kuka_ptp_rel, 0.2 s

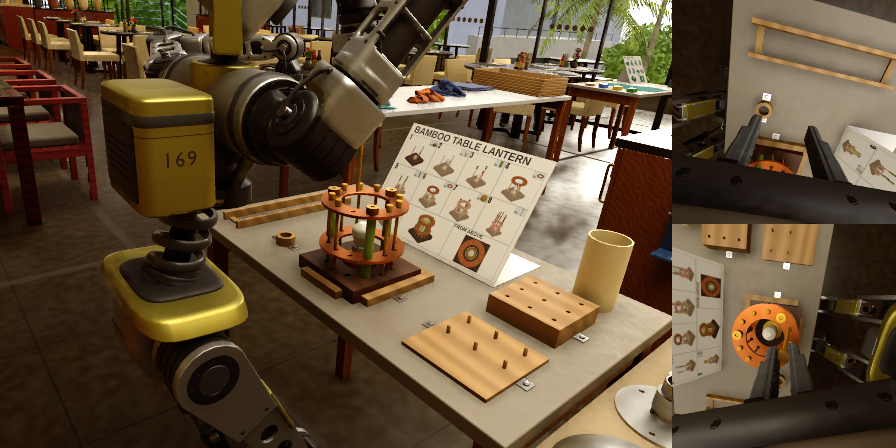R joints 144 14 -103 107 -46 88 -29, 302 -28 1142, 9 -16 -98, -93 -37 -3, 12. L joints 109 75 -98 124 -80 95 -40, 346 300 1002, 1 0 -100, 100 1 1, 51. Torso joints 395. Base. Camera -325 -745 1297, 58 72 -38, 79 -61 7

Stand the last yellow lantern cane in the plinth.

R: PTP_REL {A1 -1.21, A2 -0.80, A3 -0.65, A4 2.01, A5 -1.28, A6 -2.53, A7 1.82}
R: GRIP(0.4)
L: PTP_REL {A1 -0.02, A2 0.02, A3 -0.01, A4 -0.04, A5 -0.01, A6 -0.01, A7 -0.06}
